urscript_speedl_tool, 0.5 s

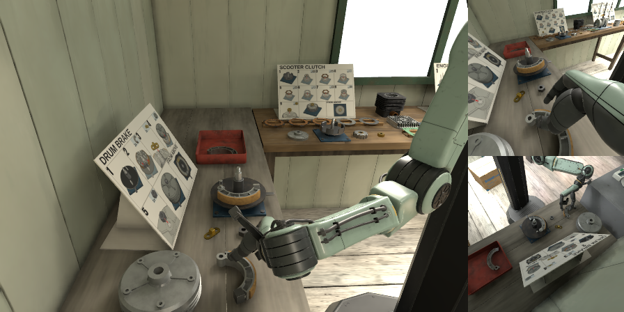R 13 520 539, -56 76 31, 55 7 83, 20, tips 19 29 148, 20 83 150, 8 53 89, -13 48 79. Camera 575, 0 45 89, 100 0 0

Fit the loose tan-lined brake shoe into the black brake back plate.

speedl(in_tool([-0.041, 0.005, 0.047, 0.00, 0.00, 0.00]), a=5)
rq_move(212)
set_thumb([0.000, 0.000, 0.000])
set_index([0.000, 0.000, 0.000])
set_middle([0.000, 0.000, 0.000])
set_ring([0.000, 0.000, 0.000])
